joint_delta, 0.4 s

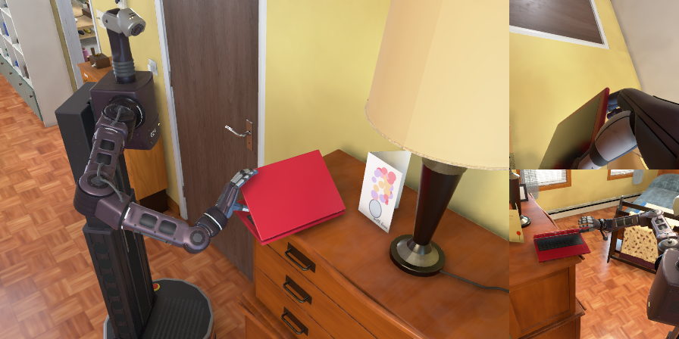R joints 71 84 -93 85 -145 -66 -166, 495 -341 1313, 85 50 -17, -19 59 79, 81, tips 13 -10 103, 19 87 104, 3 90 105, -11 90 102, -24 88 86. Torso joints 885. Camera 594 -1233 1998, -9 82 -56, 99 11 0

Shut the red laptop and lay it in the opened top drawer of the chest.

R501498501491485486489491t487502498i503493502m500500500r500500500
